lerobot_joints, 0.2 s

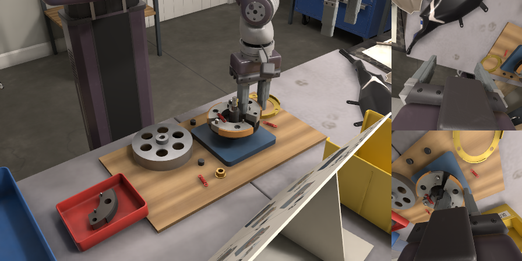R joints -37 59 26 60 -1 34 -127, 448 98 93, 1 0 -100, 27 96 0, 34. L joints 32 34 25 94 0 26 -21, 403 400 193, 1 1 -100, 18 -98 -1, 94. Torso joints 789. Base. Camera 1022 -412 596, -68 42 -60, 54 84 -2
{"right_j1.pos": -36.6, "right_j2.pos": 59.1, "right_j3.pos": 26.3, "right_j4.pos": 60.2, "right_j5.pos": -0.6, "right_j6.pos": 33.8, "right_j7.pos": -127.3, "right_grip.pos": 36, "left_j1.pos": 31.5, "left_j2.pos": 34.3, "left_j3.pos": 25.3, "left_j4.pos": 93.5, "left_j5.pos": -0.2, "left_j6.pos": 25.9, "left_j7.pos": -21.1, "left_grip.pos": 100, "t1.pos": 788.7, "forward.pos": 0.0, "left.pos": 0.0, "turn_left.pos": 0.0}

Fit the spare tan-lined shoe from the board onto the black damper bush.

{"right_j1.pos": -36.6, "right_j2.pos": 60.2, "right_j3.pos": 26.3, "right_j4.pos": 59.5, "right_j5.pos": -0.6, "right_j6.pos": 33.4, "right_j7.pos": -127.3, "right_grip.pos": 2, "left_j1.pos": 31.5, "left_j2.pos": 34.3, "left_j3.pos": 25.3, "left_j4.pos": 93.5, "left_j5.pos": -0.2, "left_j6.pos": 25.9, "left_j7.pos": -21.1, "left_grip.pos": 100, "t1.pos": 788.7, "forward.pos": 0.0, "left.pos": 0.1, "turn_left.pos": 0.0}
